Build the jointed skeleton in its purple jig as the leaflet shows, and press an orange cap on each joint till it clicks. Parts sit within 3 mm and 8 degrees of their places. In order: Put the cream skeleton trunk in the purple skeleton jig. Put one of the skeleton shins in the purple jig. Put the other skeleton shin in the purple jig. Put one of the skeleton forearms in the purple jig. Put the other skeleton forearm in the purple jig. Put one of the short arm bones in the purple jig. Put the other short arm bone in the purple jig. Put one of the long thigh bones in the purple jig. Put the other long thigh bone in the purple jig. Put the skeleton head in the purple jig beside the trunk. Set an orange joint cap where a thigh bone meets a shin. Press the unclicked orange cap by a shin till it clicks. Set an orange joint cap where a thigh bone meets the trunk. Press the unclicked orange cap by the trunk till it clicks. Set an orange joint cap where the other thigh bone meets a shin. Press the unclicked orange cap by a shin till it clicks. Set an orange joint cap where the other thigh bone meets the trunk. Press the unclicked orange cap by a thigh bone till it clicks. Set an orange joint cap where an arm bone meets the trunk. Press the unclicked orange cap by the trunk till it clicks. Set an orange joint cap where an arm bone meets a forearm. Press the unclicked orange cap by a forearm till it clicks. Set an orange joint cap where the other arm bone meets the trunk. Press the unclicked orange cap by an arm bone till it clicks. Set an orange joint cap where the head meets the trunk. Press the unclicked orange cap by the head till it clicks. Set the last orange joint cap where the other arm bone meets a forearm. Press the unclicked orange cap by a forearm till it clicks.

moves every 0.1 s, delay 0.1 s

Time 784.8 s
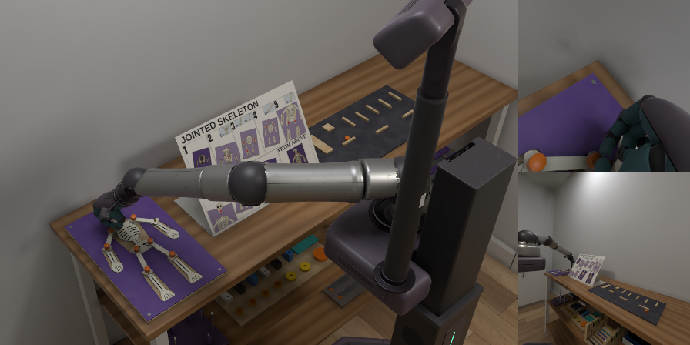C541 R399833567500600500414500551000t517537607i519553608m506543574r490541566l478539559e497747517

R502504500t500504499
R502506500t500500499
R502509500t501501498i501497498m500500499r500500499l501500499
R502512500t501501499m500500497r500500497l501500498
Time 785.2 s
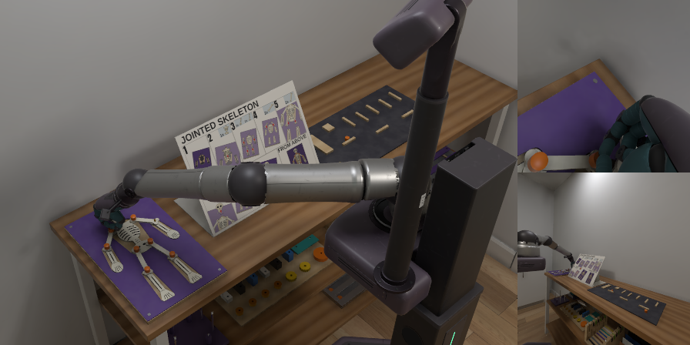C541 R399834567500600500414500551000t517540606i519552608m506543574r490541566l478539559e497747518

R503515499t502509495i502491495l501500497
R504518499t502516491i503485491m500500497r500500497
R504519499t503520488i504482488m500500497r500500497l500500498
R505519499m500500497l500500498
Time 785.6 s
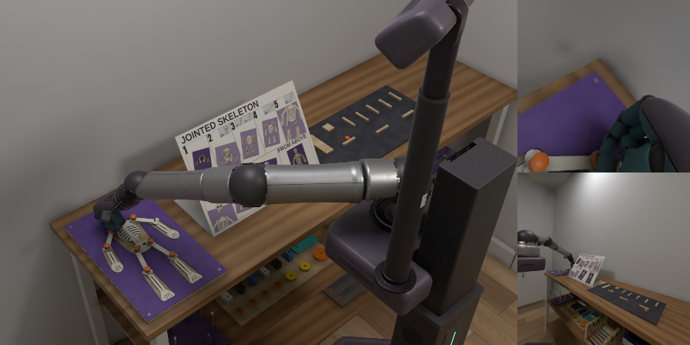C541 R399835568499600501414499551000t517540604i520550605m507543571r490540563l479539556e497749518

R505516499m500500497r500500497l501501498
R504513499m500500497l501501498
R504507499m500500497r500501497l500501498
R504501499m500500497l500500498
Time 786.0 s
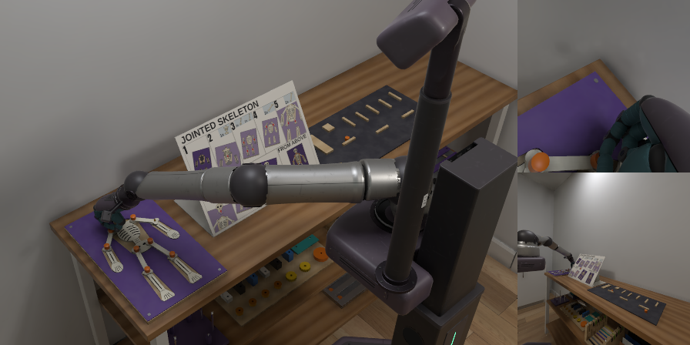C541 R399835568498600500414498551000t517540604i520550605m507544567r490540559l479540554e497749518

R503495499l500501498
R503491499m500501498r499501498
R503488499l500501499
R502486499t503520486m500501499r499501499
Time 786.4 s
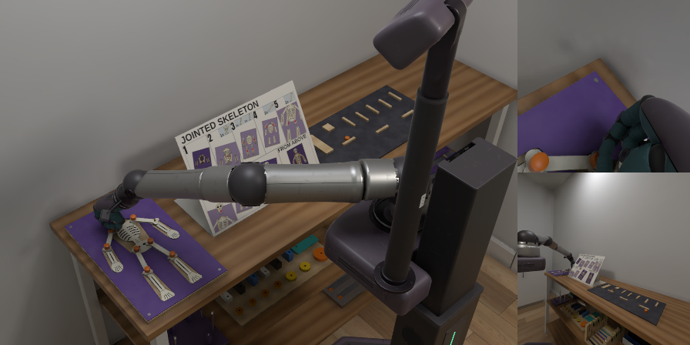C541 R399834567500600500414500551000t517540606i519550607m507544564r490541557l479541552e497748518

Rt504521486i504483486r500501499
hold
hold
Rt504519486i504483486r500501500
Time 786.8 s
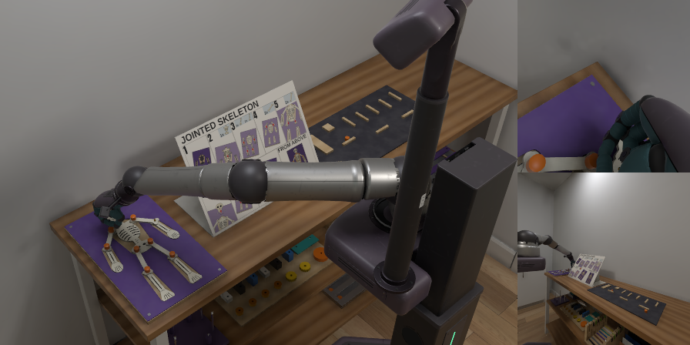C541 R399831567500600500414500551000t517541606i520550607m507545563r490542556l478541551e497745517

Ri504483487
Rt503516490i503486490m500501498r500501498l500501499
Rt502511493i502491493m500501497l500501498
Rt501506496i501495496
Rt501501498i501499499m500501498r499501498l500501498
Rt501500499i501501500m500500501r500500501l500500501
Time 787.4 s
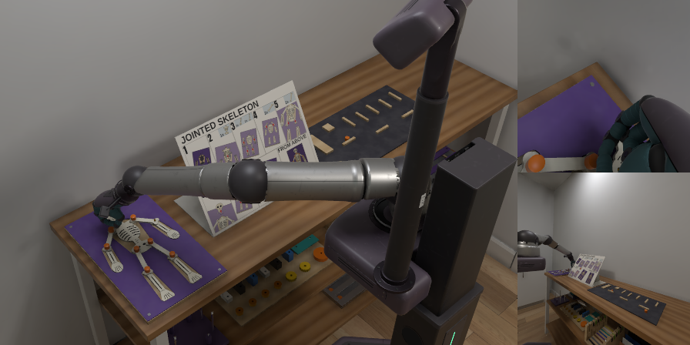C541 R399831567500600500414500551000t517541606i519550607m507546560r490543554l478542549e497745517

R502494500t500498499i500502500m500499503
R502485500t500493501i499508500m500497507r500498505l501499503
R508475499500501500500t500489501i499514501m500498510r500497509l501497508
R519469497500502500500t500488501i498514501m500499507r500498509l501498506
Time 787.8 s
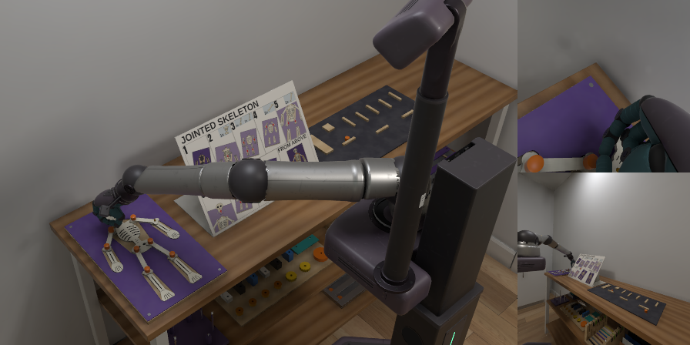C541 R399830567500600500414500551000t517538606i520554607m507544563r490543556l478542551e497744517

R536470494500505500500t500493500m499500506
R553476491500509500500m499500505r500499503l500500502
R566485489500514500500r500500502e523458454
R573492488500517499500i500499500l500500502e525468450
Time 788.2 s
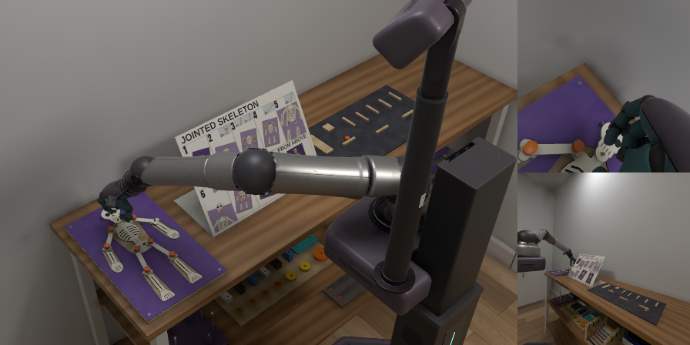C541 R408821566499600500417499555014t517527606i518567608m506543573r490540565l478540557e501731510

R576497488500519499500l500500501e527475449
R577498488500519499500t500501500e528481450
R577499489501520500500l500499501e529486451
R577499489501520500500e530491452
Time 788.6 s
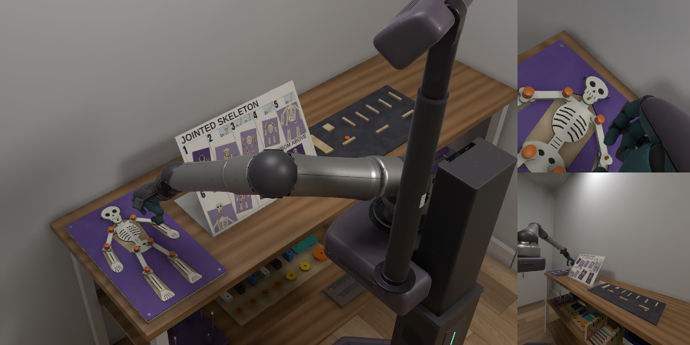C541 R431819562500600500429500570013t517527606i518567608m506543574r490541566l478540559e509720495

R577499491500520500500e531494455
R577498495500520500500l501500500e530497458
R578498499500520499500e529497463
R577498503500520499500e526498469
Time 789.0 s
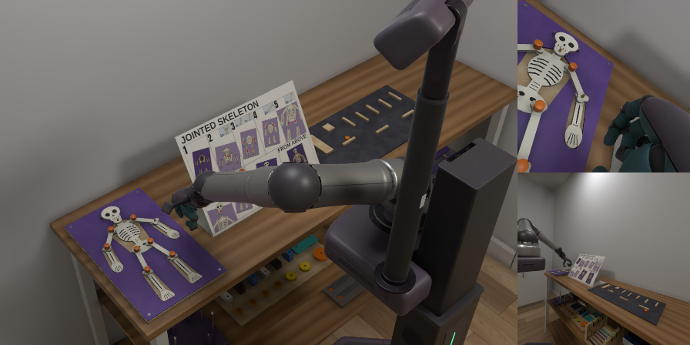C541 R455819558499600500446500584013t517528606i518567608m506543574r490541566l478539559e519717481

R577499508500520499500
R576499513500521500500
R575500518500520500500
R573499522501520500500
